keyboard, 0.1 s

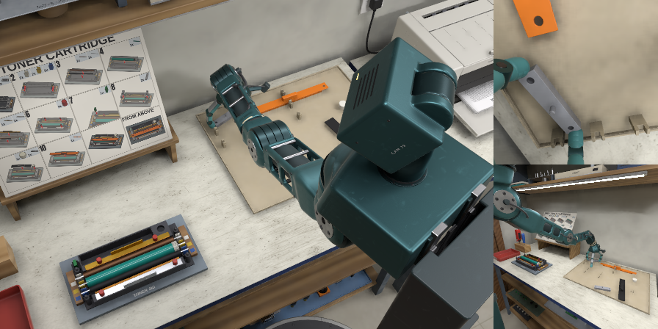R -8 1230 1071, 0 100 0, -29 0 -96, 140, tips 0 -57 150, 99 57 134, -54 31 152. Base. Camera 1252, 2 80 60, 100 -3 0

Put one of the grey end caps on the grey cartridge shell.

> d1 r9 s1 x14 thumb 0 5 0 middle 2 -1 0
